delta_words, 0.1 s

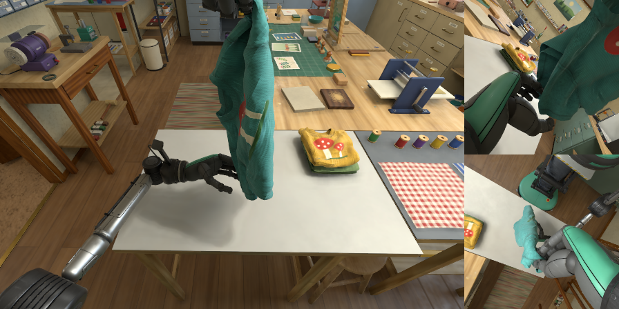R 13 65 340, 12 70 70, -12 71 -69, 0, tips 15 40 125, 21 53 126, 4 49 127, -13 47 122, -28 48 109. L 9 438 324, 78 4 -62, -62 1 -78, 49, tips 15 -15 124, 21 -79 126, 4 -79 125, -13 -80 121, -28 -82 109. Base. Head 0 46. Camera 1453, 0 73 69, 100 0 0

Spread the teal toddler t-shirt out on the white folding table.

R right 0t506543474i498475487m501485491r500500500l500501500 L right 4 near 4 close 1t500500500i500500500m500500500r500500500l500500500 B500500500
